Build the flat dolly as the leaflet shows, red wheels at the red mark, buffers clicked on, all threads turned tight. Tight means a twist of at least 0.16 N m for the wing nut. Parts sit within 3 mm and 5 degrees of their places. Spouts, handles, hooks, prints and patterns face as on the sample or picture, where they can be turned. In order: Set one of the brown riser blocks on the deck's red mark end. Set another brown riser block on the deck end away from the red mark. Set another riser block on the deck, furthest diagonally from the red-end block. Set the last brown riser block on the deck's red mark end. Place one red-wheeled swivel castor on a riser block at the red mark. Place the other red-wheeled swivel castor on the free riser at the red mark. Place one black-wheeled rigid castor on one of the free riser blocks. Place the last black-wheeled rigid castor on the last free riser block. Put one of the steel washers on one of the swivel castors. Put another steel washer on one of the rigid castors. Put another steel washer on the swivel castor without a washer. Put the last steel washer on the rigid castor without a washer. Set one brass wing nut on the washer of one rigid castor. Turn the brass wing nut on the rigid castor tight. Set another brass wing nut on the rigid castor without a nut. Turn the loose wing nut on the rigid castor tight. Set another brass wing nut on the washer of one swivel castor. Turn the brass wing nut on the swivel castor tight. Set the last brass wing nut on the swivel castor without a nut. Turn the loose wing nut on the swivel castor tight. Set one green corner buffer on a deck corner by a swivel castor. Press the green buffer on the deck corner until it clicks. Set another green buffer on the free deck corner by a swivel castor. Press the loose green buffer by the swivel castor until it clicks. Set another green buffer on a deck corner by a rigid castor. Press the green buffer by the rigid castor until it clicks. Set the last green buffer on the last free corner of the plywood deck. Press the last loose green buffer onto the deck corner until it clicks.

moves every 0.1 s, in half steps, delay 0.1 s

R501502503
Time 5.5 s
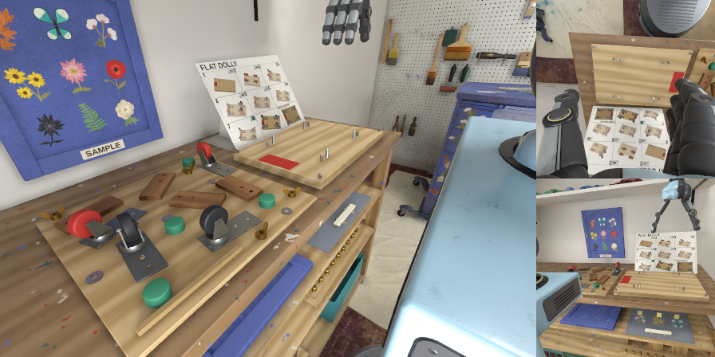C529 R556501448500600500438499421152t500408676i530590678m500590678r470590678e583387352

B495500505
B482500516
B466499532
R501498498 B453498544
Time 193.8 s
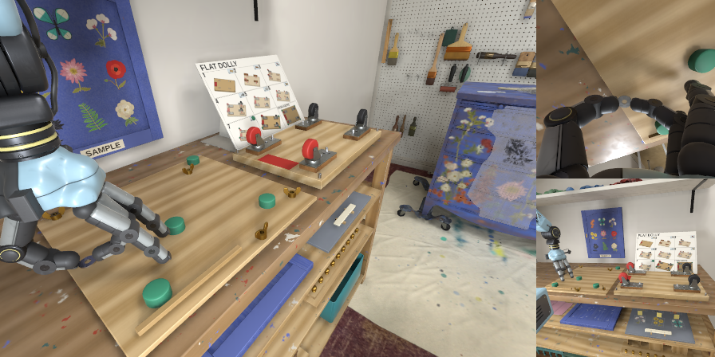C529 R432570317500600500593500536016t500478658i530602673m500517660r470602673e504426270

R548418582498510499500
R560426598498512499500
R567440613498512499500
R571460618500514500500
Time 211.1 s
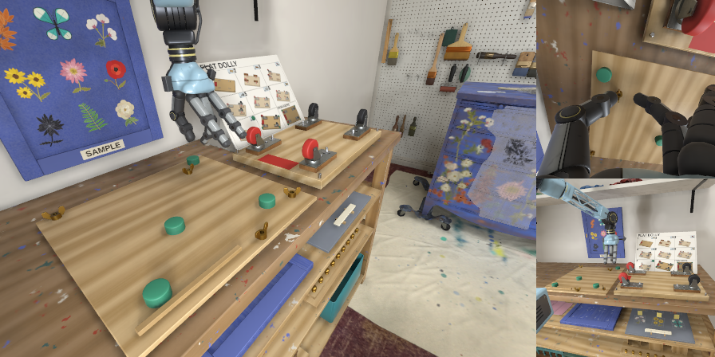C529 R449557407500600499586500450026t500474676i530625657m500524678r470622659e499441319

R467536474e473516437
R473532479500502500500e476514440
R480530483e480510445
R485524490
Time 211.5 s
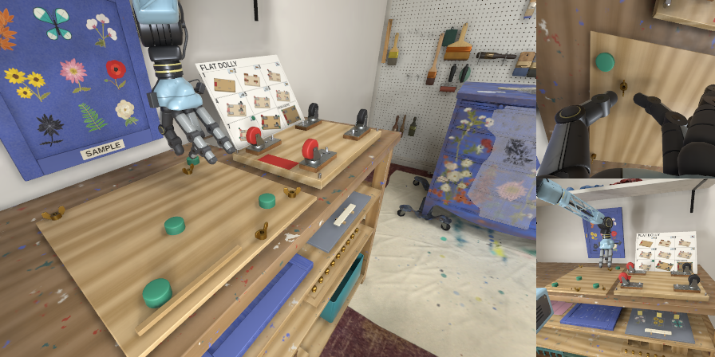C529 R443564401500600500585500448026t500474676i530625657m500524678r470622659e495445316

R490520493
R495518497
R498514499
hold
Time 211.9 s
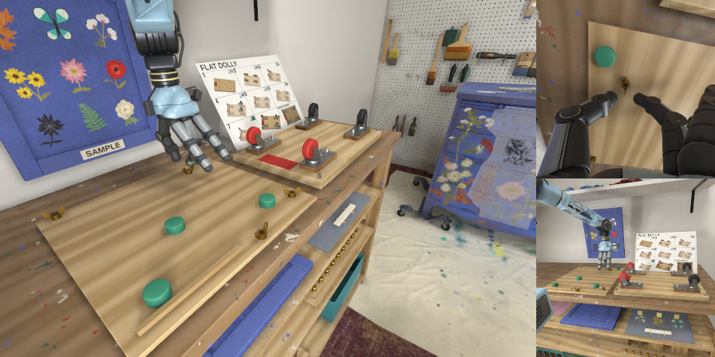C529 R441567399500600500585500448026t500474676i530625657m500524678r470622659e494448315

R500506503
hold
hold
hold
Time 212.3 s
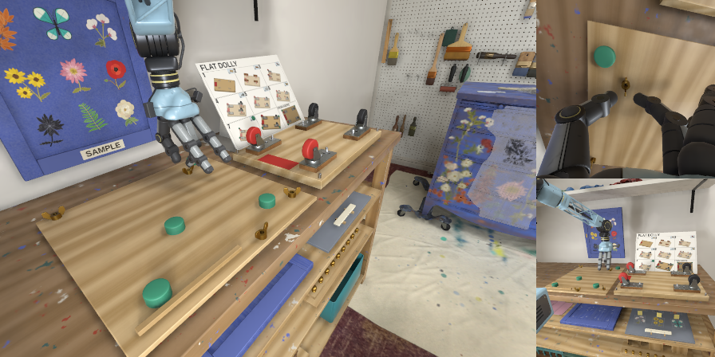C529 R441568399500600500585500448026t500474676i530625657m500524678r470622659e493448315

R500502500500502500500
hold
R499508502t500503500m500497500r500503498
R497516500t500505500m500495500
R497526498
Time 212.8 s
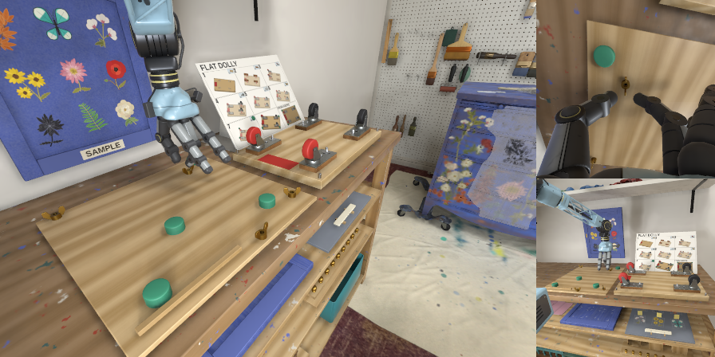C529 R441568399500600500585500447026t500474676i530625657m500523678r470623659e493448315

R497530498t500504500m500495500
R499528502t500504500m500495500
R500524503t500504500m500495500
R500516503t500504500m500495500
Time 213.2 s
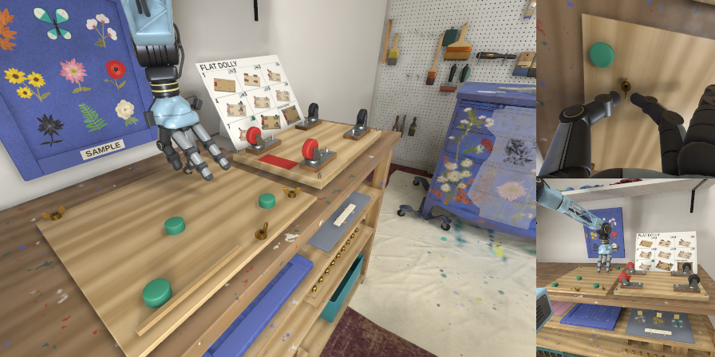C529 R441573399500600500585500447015t500479676i530625657m500517678r470624657e492451315

Rt500504500m500495500
Rt500504500m500495500
Rt500504500m500495500
Rt500504500m500495500
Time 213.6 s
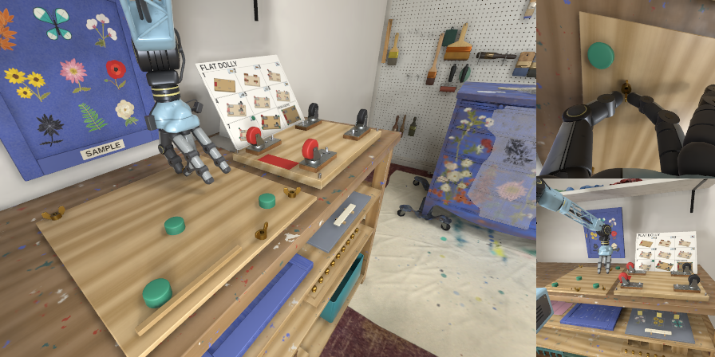C529 R441574399500600500585500447005t500484676i530625657m500512678r470625657e492452316

Rt500504500
Rt500502499i500499500m500496498r500499501
Rt500506497i500496503m500489494r500494505
Rt500510495i500493506m500483491r500493506
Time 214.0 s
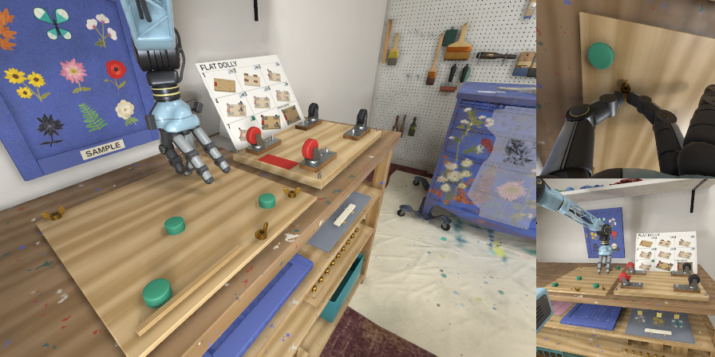C529 R441574399500600500585500447000t500486676i530624658m500509678r470624657e492451316

Ri500492506r500492506
Rt500510495i500492506m500484492r500492506
Rt500510496i500492506r500492506
Ri500492505r500492505
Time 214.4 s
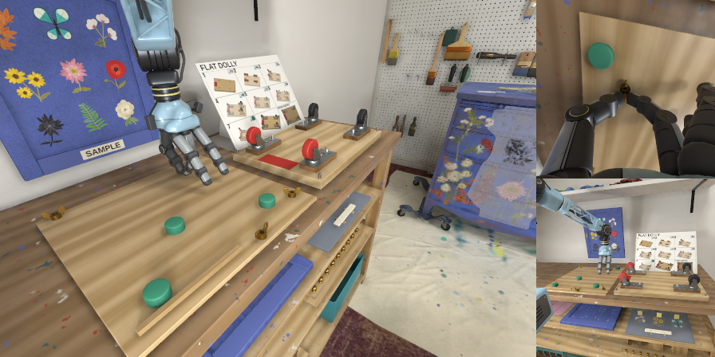C529 R441574399500600500585500447000t500487675i530615665m500508677r470615665e492452316

Ri500492505r500492505
Ri500492505r500492505
R503504500i500492505r500492505
Ri500492505r500492505
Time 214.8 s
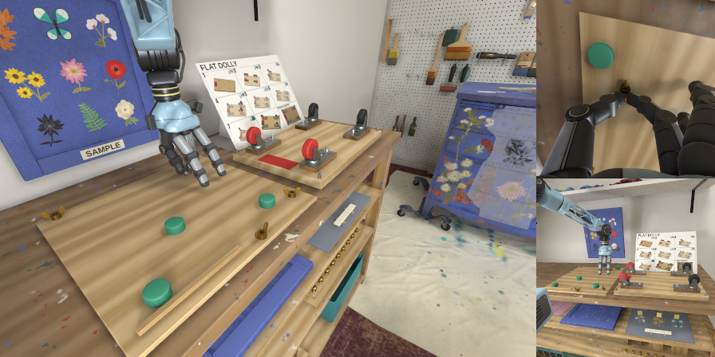C529 R441574399500600500585500447000t500487675i530607670m500508677r470607670e492452316

Ri500492504r500491504
hold
hold
R500496503i500497501r500498501
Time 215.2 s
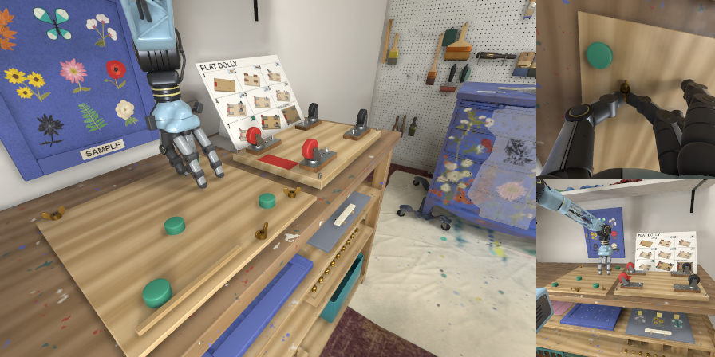C529 R441574398500600500585500447000t500487675i530598675m500508677r470596675e492451315

R502490501
R505488503
R513490506500498500500
R530480513
